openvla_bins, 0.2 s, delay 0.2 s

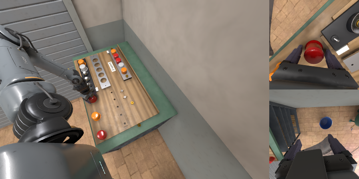R 358 473 384, 0 48 87, 57 72 -40, 94. L -362 73 865, 0 48 88, 41 -80 44, 78. Base. Head 55 61. Camera 831, 0 -48 -87

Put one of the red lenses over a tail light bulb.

128 128 128 128 128 128 255 128 128 129 128 128 127 141 128 128 128 128 128
